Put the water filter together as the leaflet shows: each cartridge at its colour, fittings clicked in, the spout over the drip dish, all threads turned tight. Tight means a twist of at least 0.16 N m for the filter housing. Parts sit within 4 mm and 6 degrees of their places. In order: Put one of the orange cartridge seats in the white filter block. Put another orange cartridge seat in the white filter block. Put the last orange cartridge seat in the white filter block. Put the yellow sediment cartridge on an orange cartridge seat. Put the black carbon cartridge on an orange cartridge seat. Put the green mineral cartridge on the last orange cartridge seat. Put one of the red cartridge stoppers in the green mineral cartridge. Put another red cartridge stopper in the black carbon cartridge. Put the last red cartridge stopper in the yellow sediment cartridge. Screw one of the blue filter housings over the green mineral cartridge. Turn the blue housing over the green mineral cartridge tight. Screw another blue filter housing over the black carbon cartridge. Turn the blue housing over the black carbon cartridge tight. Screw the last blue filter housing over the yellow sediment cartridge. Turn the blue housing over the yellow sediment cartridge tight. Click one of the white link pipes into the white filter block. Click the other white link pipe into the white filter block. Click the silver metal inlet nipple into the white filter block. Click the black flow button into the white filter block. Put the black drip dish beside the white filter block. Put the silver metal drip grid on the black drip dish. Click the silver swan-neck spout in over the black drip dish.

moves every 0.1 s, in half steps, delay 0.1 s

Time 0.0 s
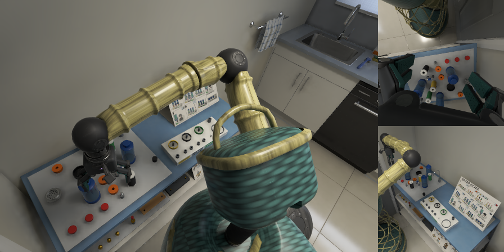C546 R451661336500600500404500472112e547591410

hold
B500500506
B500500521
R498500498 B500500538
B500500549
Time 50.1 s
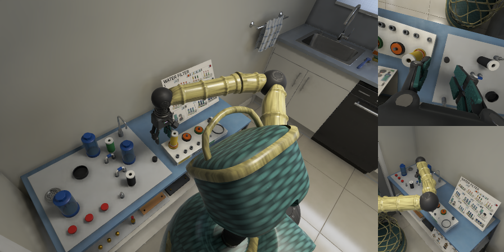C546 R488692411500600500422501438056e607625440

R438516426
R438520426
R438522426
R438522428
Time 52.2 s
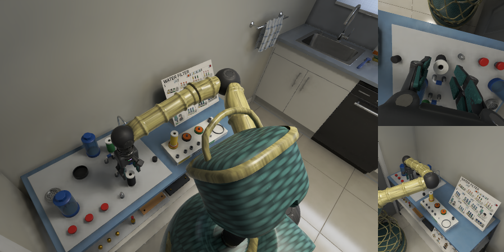C546 R457711375500600500422500438056e557627439

R500528500
R500532500
R500530500
R500522500
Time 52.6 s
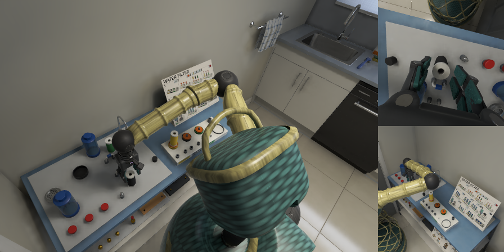C546 R457717376500600500422500438056e556631440

R500514498
R500508498
R500504500
hold
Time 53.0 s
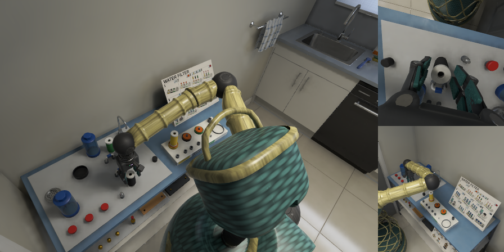C546 R458720375500600500422500438056e555632440

R500500500500500500467
hold
hold
hold
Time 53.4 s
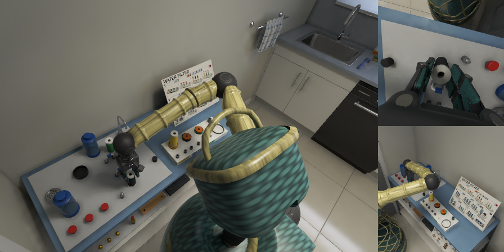C546 R458720375500600500422500438037e555633440

hold
hold
R504486502e508500502
R512474504
R530470513
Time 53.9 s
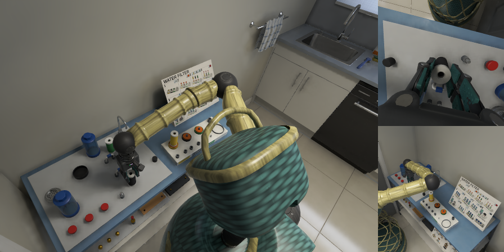C546 R458718376500600500422500438037e556633440

R551470521
R571470530
R585472536
R591476538e612494507
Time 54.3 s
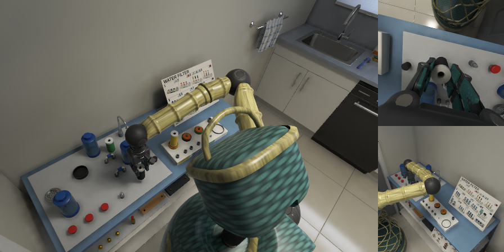C546 R471712381500600500422500438037e569629442

R593478538e616500503
R593480540
R591482540
R589484542
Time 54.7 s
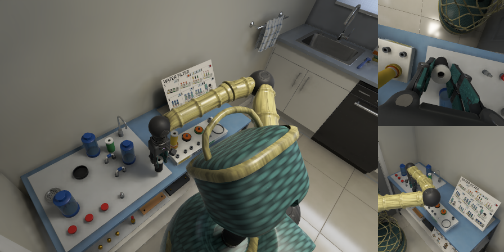C546 R491707390499600500422499438037e595628443

R589484546e619508479
R587482552e621516475
R582482558
R574482568
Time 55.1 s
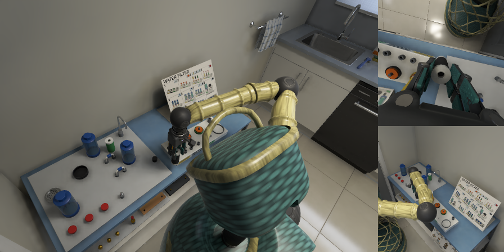C546 R511704401499600500422499438037e622630438

R564482576
R550482585
R534484593
R515486598e524514491
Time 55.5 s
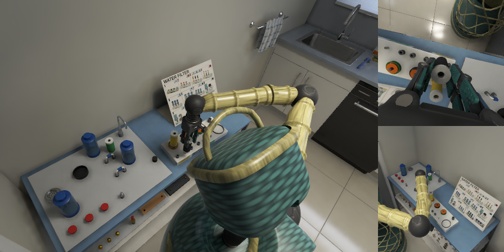C546 R524700419500600499422499438037e643632431

R501488600
R496496592
R494502580
R494508560
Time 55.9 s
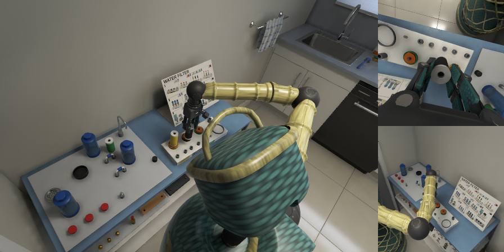C546 R525698439500600499422500438037e645634430

R497514540
R497516522
R498514510
R498508504
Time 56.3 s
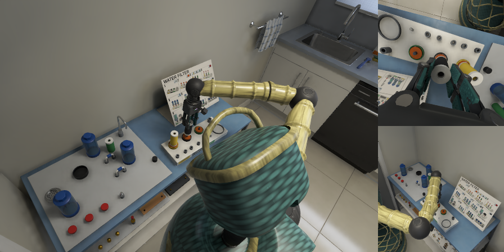C546 R525702447500600500422500438037e644635431

hold
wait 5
R498498500
hold
hold
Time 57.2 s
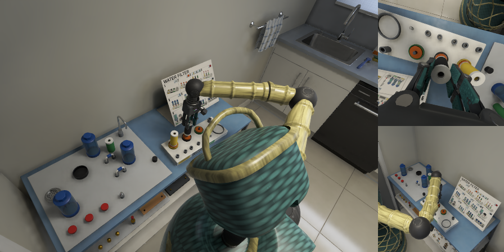C546 R524702448500600500422500438037e644636431

hold
R498508500
R498516502
R498520502
R498520500
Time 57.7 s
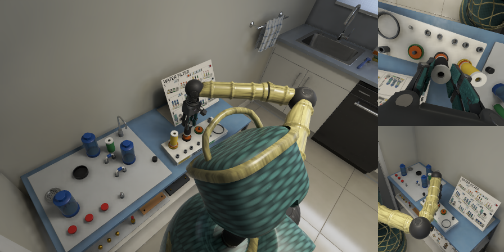C546 R524704448500600500422500438037e643636431

R500520498
R500516498
R498512498500500502500
R498506500
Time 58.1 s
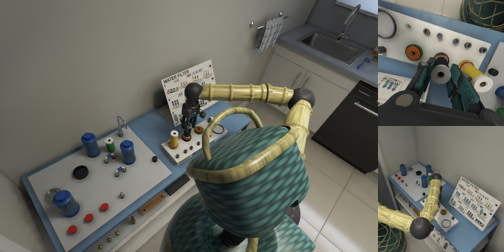C546 R524709448500600500422500438037e643638432

hold
hold
R498502500500500500519
hold
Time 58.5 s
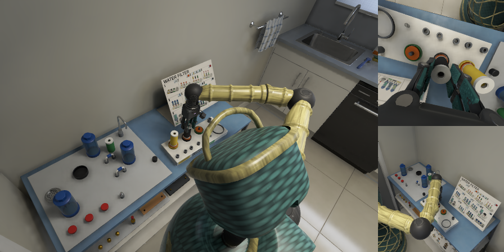C546 R524710448500600500422500438037e643638432

hold
hold
R500490498
R500476498
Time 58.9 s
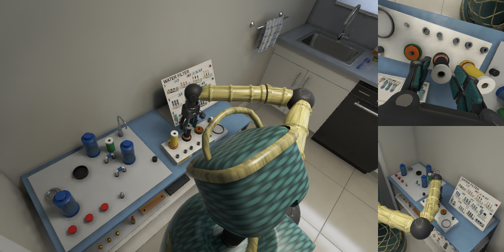C546 R524710448500600500422500438056e643638432

R496458498500498500500e502490498
R488440496500496500500e490486502
R468432491500494500500
R442428486500490500500
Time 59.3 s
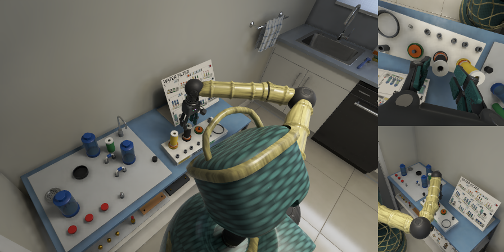C546 R523701448500600500423500437056e643636432

R423434480500488498500
R409448476500486498500
R403462475500486500500
R399472475500488500500
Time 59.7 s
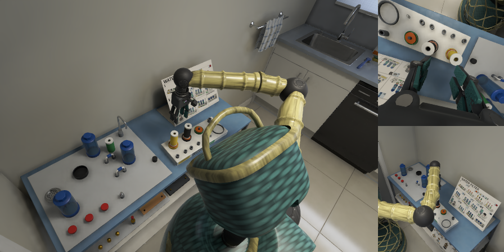C546 R510688444500600500428500431056e628627436

R397478473500488500500e399486521
R395484471500486502500e400490517
R395488473500486502500e398486511
R395486473500486502500e396484505
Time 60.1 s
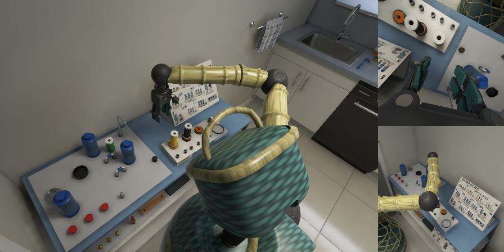C546 R484682438500600500436500423056e605622440

R395488473500488500500e396492503
R397488473502488500500
R395494473502486502500
R395500473500486502500
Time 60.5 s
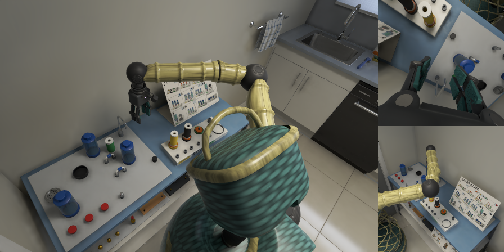C546 R461679432501600500444500417056e581620441

R397510473500488502500
R399524475500488502500
R407544478502486502500
R421566480502486502500
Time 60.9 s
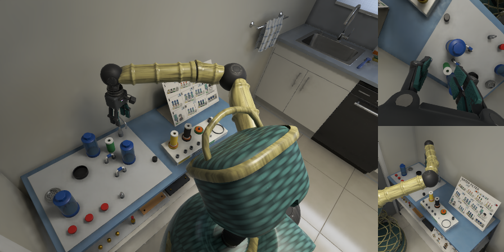C546 R438681426501600499453500412056e558621438

R440576484500488502500
R462578491500490502500
R480568497502492502500
R492554500502494502500
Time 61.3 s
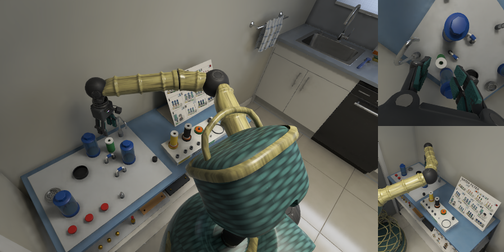C546 R424697422501600499461500408056e544629436

R498538498
R500526498
R500514500
R500508500
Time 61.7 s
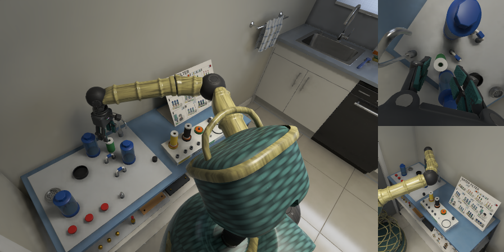C546 R423706422500600500464500407056e542634436

hold
hold
hold
hold
R500510500
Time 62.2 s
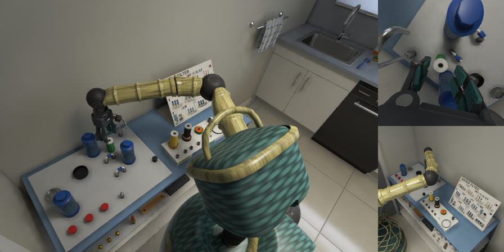C546 R423707422500600500464500407056e542634437

R500522500
R498528500
R498526500
R500530500
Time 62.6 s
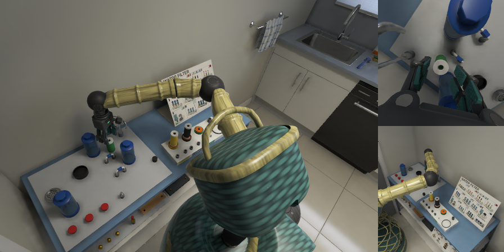C546 R423712422500600500464500407056e542636437

R500532500
R500528500
R500522500
R500516500
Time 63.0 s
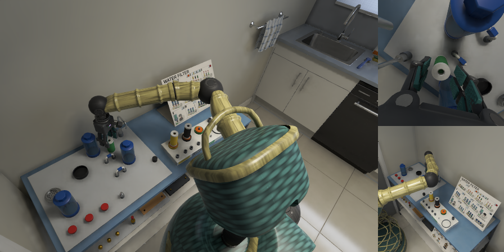C546 R423718422500600500464500407056e541639437

R500510500
hold
hold
R500498500500500500467
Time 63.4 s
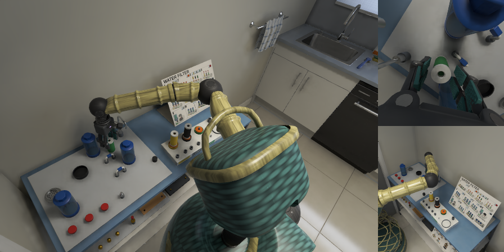C546 R423720422500600500464500407056e541641437

R500500500
hold
hold
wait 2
R500486498
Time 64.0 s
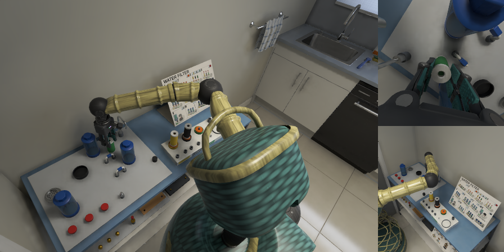C546 R423720422500600500464500407036e541641437

R500468498
R502446500500502500500
R504428500500504500500
R510410500500506500500
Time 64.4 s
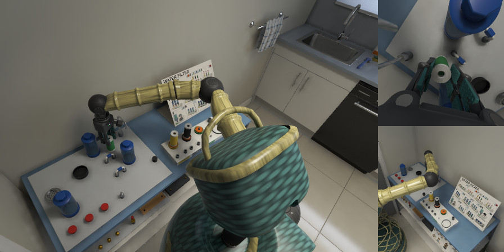C546 R423714422500600500463500407036e542637437

R518400500500506500500
R528396501500506500500e532454499
R538400503500506500500
R550408503498508498500
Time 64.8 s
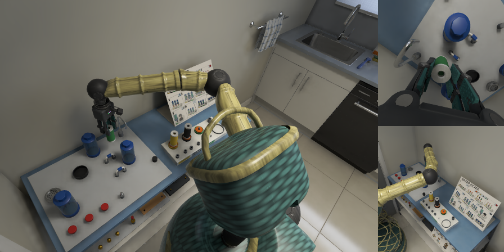C546 R427693422499600501459500409036e547627436

R562414504498508498500
R576426502500506498500
R588440504500508500500
R596456507500508500500
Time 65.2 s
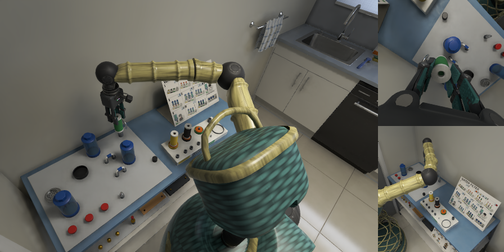C546 R440674423500600500454500411036e561617437

R604470509498506498500
R606480509498506498500
R606488513498508498500
R606492517500508498500
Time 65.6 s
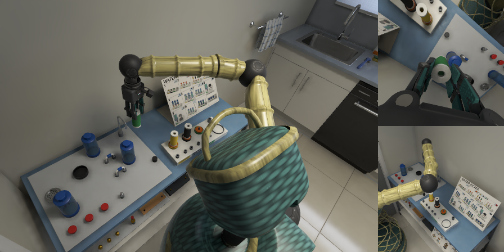C546 R462667425499600500449500414036e583614438

R605496523500506498500
R603502529500506498500
R603508533498508498500
R599512539498508498500e598532491
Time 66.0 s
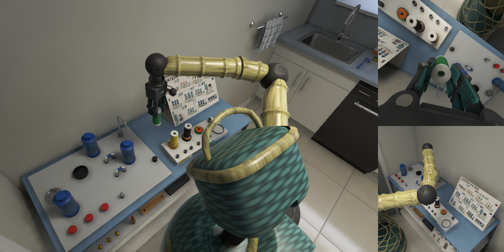C546 R485666430499600500445500417036e606615437

R597516545500508500500
R593520548500508500500
R591522550500506498500
R587528552500506498500
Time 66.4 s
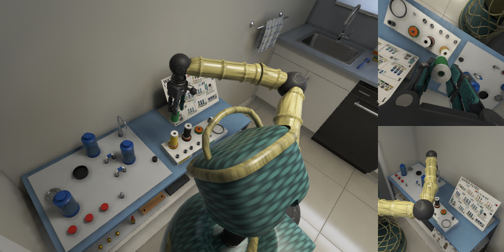C546 R507669439499600500440499420036e628622434

R583532554500508498500
R581538554500508498500
R577546552500506500500
R571558548502506500500e557546479
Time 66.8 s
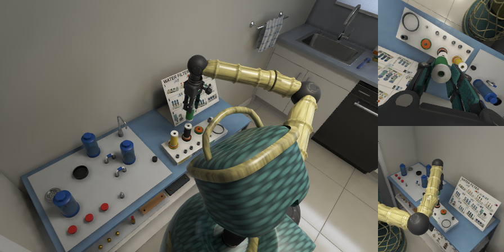C546 R526676452500600499436499423036e644628429

R565566544502508498500
R549568533500506498500
R531566521500506500500
R516554510
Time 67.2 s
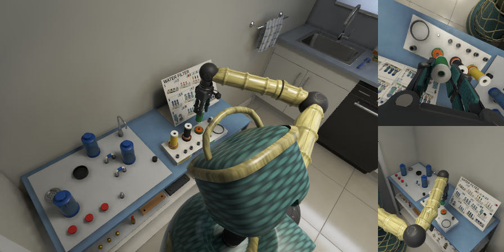C546 R540691461500600499432499427036e655637425

R508542504
R502528502
R500518500
R498508498
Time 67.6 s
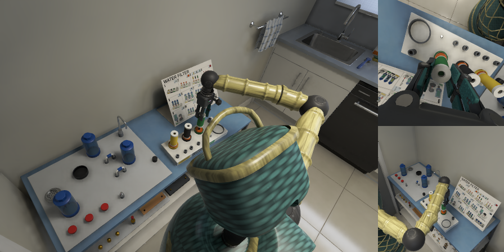C546 R543701463500600500431500428036e657641424

R498502498
hold
hold
R500508498
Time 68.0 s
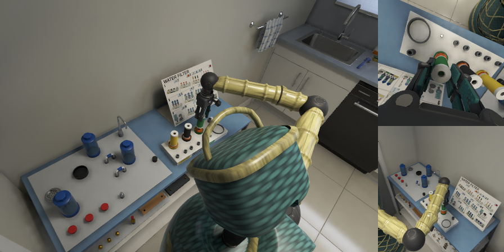C546 R542702463500600500431500428036e657641424

R500516498
R500520498
R500520498
R498518498
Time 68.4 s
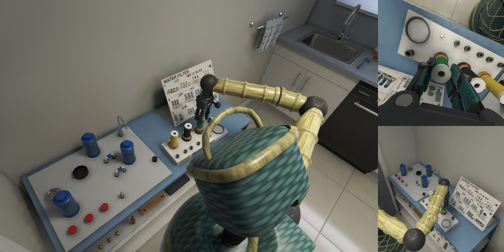C546 R543706463500600500431500428036e657642424

R498516498
R498512500
R498506500
hold
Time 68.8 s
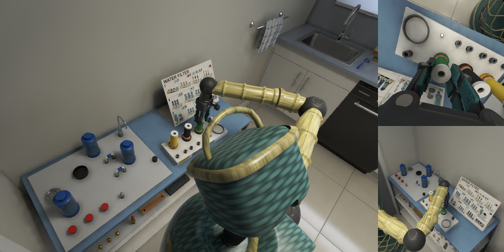C546 R543709463500600500431500428036e657643425

hold
R498498500
hold
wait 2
R500500498500500500520
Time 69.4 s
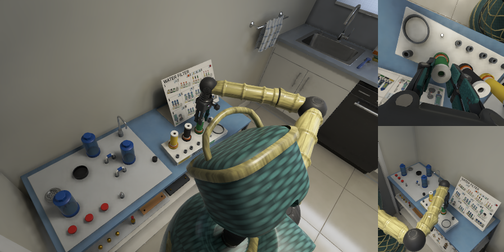C546 R543709463500600500431500428036e657643425

hold
hold
hold
R498494500
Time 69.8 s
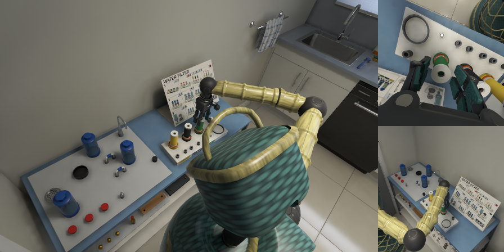C546 R543709463500600500431500428056e657643425

R498482498
R496466496
R492448490
R481438477
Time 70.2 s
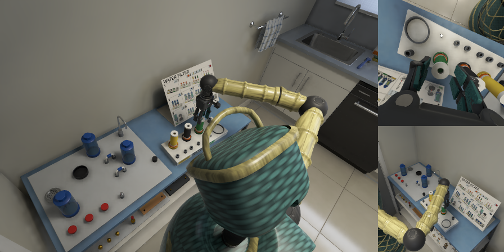C546 R542704463500600500431500428056e657642425

R459440457
R442452438
R434472430e455480523
R430490424500500500500e451484525
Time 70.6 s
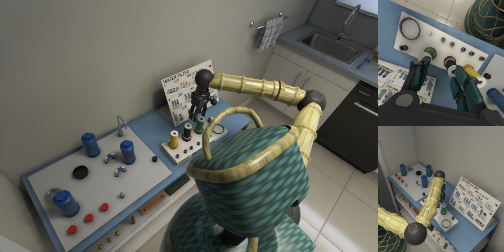C546 R532693452500600500431500428056e652635426

R428502422e443484527
R428510424500500500497e439488528
R428514424500500500497
R430518424
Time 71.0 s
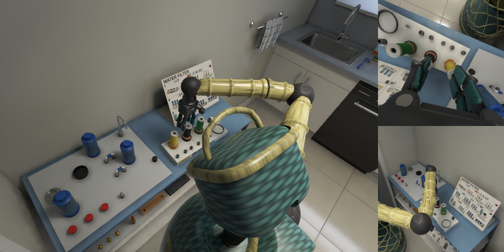C546 R517693435500600501431501428053e639632432

R432518424
R430518424498500502500
R430520424e415492522
R430520424500500502497e413500522
